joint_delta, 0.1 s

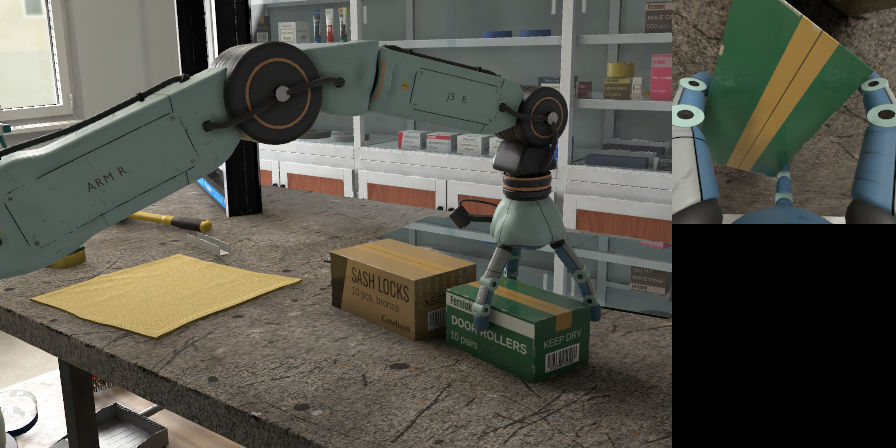R joints 22 56 44 3 73 -7, 642 -256 64, 6 0 -100, 96 -27 5, 142, tips 0 -81 146, 73 42 145, -73 42 145. Torso joints 312. Camera -241 -723 414, 72 65 -23, 67 -75 -3

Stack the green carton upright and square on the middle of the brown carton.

R500498504500497500500t500502501i494497502m506497501
